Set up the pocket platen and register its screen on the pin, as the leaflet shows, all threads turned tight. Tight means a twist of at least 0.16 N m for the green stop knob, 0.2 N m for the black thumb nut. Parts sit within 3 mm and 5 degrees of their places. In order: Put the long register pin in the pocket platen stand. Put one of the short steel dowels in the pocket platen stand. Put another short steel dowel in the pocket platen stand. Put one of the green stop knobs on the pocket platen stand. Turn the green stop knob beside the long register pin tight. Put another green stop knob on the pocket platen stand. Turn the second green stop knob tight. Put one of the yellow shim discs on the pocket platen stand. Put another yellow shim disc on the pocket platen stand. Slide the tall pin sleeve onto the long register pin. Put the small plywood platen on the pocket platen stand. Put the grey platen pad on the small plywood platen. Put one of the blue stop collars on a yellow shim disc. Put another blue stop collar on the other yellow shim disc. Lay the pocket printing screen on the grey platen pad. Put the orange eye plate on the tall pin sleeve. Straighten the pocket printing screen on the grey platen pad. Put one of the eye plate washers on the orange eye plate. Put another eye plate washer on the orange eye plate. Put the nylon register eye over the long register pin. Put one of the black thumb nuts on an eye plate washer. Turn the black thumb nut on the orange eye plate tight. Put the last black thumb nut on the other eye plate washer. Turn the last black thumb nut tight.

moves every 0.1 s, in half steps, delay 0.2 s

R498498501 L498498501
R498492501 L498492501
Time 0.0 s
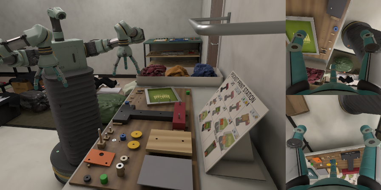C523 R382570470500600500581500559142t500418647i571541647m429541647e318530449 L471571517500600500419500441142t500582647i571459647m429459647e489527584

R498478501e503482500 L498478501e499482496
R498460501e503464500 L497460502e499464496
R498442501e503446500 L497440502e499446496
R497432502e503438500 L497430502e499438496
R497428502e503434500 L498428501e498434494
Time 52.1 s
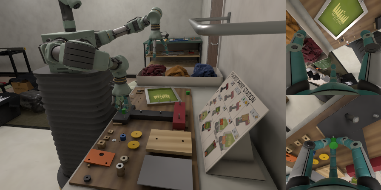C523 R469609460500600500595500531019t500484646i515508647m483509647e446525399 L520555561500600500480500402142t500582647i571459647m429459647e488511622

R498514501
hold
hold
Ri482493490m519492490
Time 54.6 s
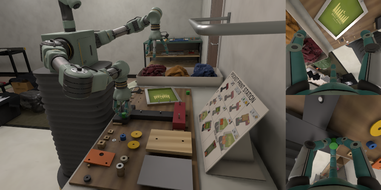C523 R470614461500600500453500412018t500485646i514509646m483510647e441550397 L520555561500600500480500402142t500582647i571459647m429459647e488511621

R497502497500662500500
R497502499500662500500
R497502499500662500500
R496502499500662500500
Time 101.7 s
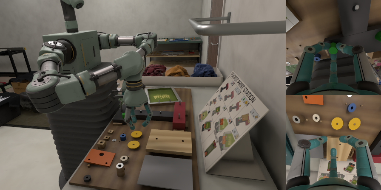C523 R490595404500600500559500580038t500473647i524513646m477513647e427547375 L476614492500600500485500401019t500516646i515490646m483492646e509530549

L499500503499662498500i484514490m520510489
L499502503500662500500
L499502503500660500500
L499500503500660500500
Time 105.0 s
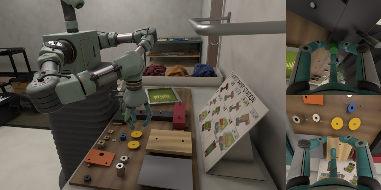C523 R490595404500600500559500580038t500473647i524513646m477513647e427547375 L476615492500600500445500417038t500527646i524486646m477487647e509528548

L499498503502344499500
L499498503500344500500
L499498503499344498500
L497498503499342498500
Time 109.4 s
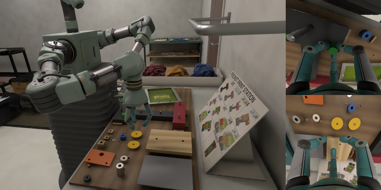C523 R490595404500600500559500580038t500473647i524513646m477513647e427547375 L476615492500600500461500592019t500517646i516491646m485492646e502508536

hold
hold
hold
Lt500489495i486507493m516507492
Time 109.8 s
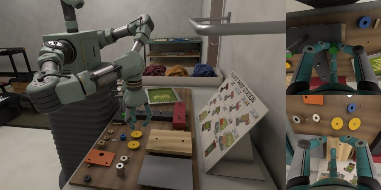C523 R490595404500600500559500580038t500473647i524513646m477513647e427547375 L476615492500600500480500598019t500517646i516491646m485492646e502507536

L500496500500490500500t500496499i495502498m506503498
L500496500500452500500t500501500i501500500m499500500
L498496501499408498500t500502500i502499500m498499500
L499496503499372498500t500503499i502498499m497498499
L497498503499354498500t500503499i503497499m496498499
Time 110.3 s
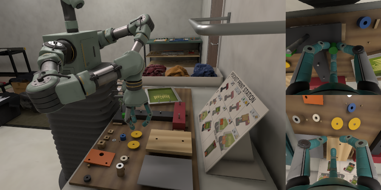C523 R490595404500600500559500580038t500473647i524513646m477513647e427547375 L476615492500600501469499595022t500520647i518491646m484492647e502508537

L497498503498346501500t500507500i505497500m494496500
L497498503498344501500
L499498503500344500500t500503501i503498501
L499498503500344500500
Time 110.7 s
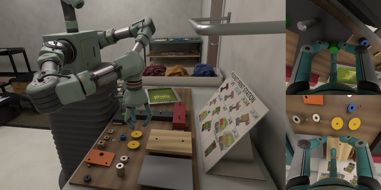C523 R490595404500600500559500580038t500473647i524513646m477513647e427547375 L476615492500600500412500548033t500525646i521488646m479489646e505514541

L499498503500344500500m499499500
L499498503500344500500
L499498503500342500500
L499498503500342500500
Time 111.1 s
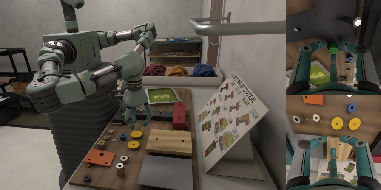C523 R490595404500600500559500580038t500473647i524513646m477513647e427547375 L476615492500600500406500467038t500527647i523487646m477487646e507521545

L499498503499342498500
L498498501499344498500
L496498501500344500500
L496498501500344500500
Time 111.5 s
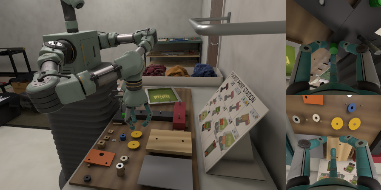C523 R490595404500600500559500580038t500473647i524513646m477513647e427547375 L476615492500600500461500408038t500527647i523487646m476486646e509529549

L499498503500344500500
L499498503500344500500
L499498503500344500500
L499498503500342500500
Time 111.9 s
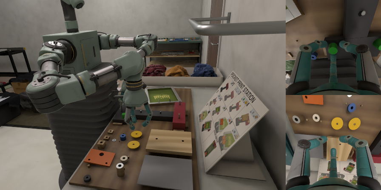C523 R490595404500600500559500580038t500473647i524513646m477513647e427547375 L476615492500600500542500409038t500527647i523487646m476486646e509538552

L499498503500342500500
L499498503500342500500
L499498503500344500500
L497498503500344500500
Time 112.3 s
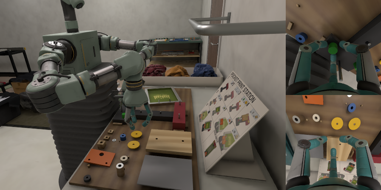C523 R490595404500600500559500580038t500473647i524513646m477513647e427547375 L476615492500600500596500470038t500527647i523487646m476486646e508548554

L496498501500344500500
L496498501500352500500t500495500i497502500m503502500
L499498503500390500500t500494500i496502500m504502500
L499498503t500494500i496502500m504502500
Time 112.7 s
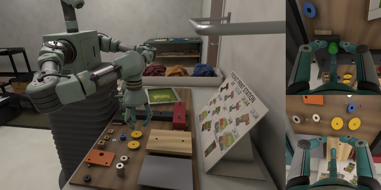C523 R490595404500600500559500580038t500473647i524513646m477513647e427547375 L476615492500600500586500551038t500527647i523487646m476486646e506557556

L499498503500476500500t500494500i496502500m504502500
L499498503500502500500t500494500i496502500m504502500
L499498503500548500500t500499499i496503500m504502500
L498498501500594500500t500500499i496503500m504502500
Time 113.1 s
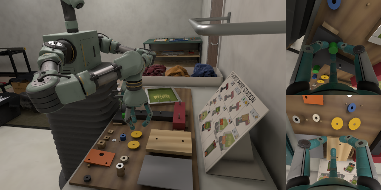C523 R490595404500600500559500580038t500473647i524513646m477513647e427547375 L476615492500600500562500578026t500520647i519489647m481489647e505560556

L498498501500630500500i500501500m504503500
L498498501500646500500t500494498i495503498m504502498
L499498503500652500500t500488495i488508493m512506493
L499498503500654500500t500483492i480513488m519510488
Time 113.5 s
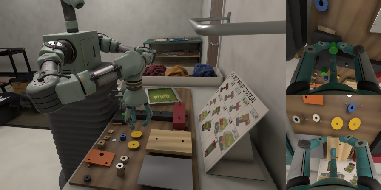C523 R490595404500600500559500580038t500473647i524513646m477513647e427547375 L476615492500600500591500542022t500520647i517490647m484491647e507554555

L499496503500656500500t500483492i480514487m519511488
L499496503500656500500i481514488
L499496503500656500500i482514488
L499496503498656501500m519510489
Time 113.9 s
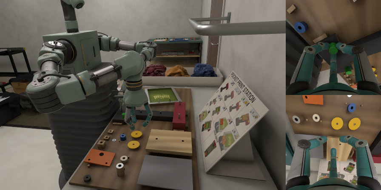C523 R490595404500600500559500580038t500473647i524513646m477513647e427547375 L476615492500600500592500462019t500517646i514489646m485492646e509544553

L499496503498658501500
L499496503500658500500
L499496503500658500500
L501496502500656500500
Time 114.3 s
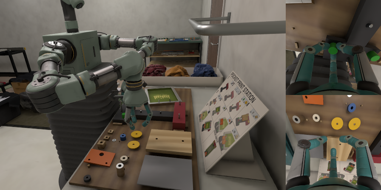C523 R490595404500600500559500580038t500473647i524513646m477513647e427547375 L476615492500600500534500406019t500517646i514489646m485491646e509534550

L501496502500656500500
L501496502500656500500
L501496502500656500500i483515488
L501496502500656500500
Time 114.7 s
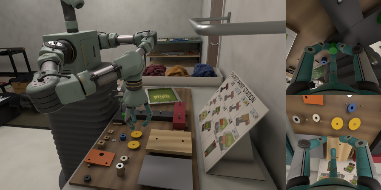C523 R490595404500600500559500580038t500473647i524513646m477513647e427547375 L476615492500600500453500412019t500517646i514489646m485491646e508526547

L501496502500656500500
L500496500500656500500
L500496500500658500500
L500496500500658500500
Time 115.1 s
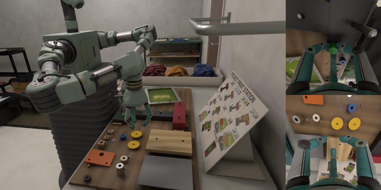C523 R490595404500600500559500580038t500473647i524513646m477513647e427547375 L476615492500600500403500475019t500517646i515490646m485492646e506518543

L498496501498658501500
L498496501498656501500
L498496501500656500500
L498496501500648500500
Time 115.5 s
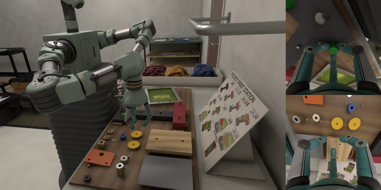C523 R490595404500600500559500580038t500473647i524513646m477513647e427547375 L476615492500600500417500556018t500517646i515490646m485492646e504512539

L498496501500610500500
L498496501500566500500
hold
hold
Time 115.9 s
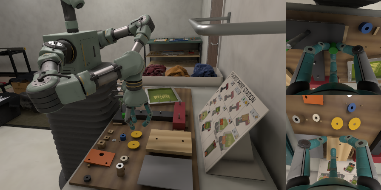C523 R490595404500600500559500580038t500473647i524513646m477513647e427547375 L476615492500600500474500597018t500517646i515490646m485492646e502507536

hold
Li483515488m518509489
Lt500487494i487511492m514507493
Lt500496498i495504498m505502498
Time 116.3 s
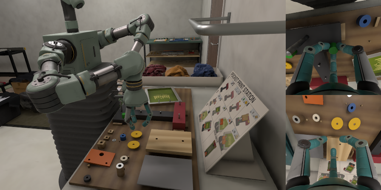C523 R490595404500600500559500580038t500473647i524513646m477513647e427547375 L476615492500600500482500598018t500517646i515490646m485492646e501507535

L499496503500490500500t500501500i500499500m499500500
L499496503500452500500t500502500i502499500m498499500
L499498503500408500500t500503500i503498500m497498500
L497498503500374500500t500503500i503498500m497498500
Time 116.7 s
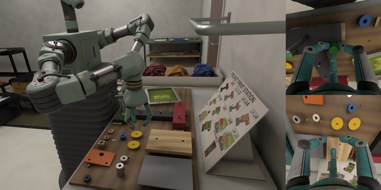C523 R490595404500600500559500580038t500473647i524513646m477513647e427547375 L476615492500600500480500598022t500519647i516489647m484491646e502507536

L497498503499356498500t500507500i506497500m494496500
L497498503499348498500i505498500m495497500
L499498503499344498500i504499500
L499498503500344500500
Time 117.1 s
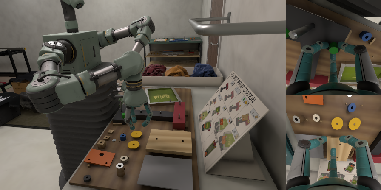C523 R490595404500600500559500580038t500473647i524513646m477513647e427547375 L476615492500600500426500567033t500525647i521487647m479488646e504512539

L499498503500342500500
L499498503500344500500
L499498503499342498500
L499498503499344498500
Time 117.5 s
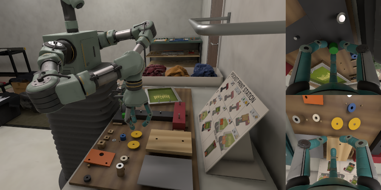C523 R490595404500600500559500580038t500473647i524513646m477513647e427547375 L476615492500600501401500490038t500528647i523486647m477487646e506519543

L496498501499344498500
L498498501500344500500
L497498503500344500500
L499498503500342500500
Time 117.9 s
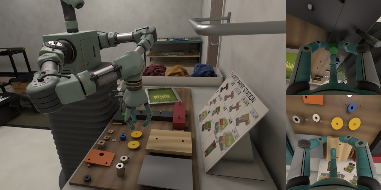C523 R490595404500600500559500580038t500473647i524513646m477513647e427547375 L476615492500600500441500420038t500528647i523486647m477487646e508526547

L499498503499342498500
L499498503499342498500
L499498503499344498500
L499498503500344500500
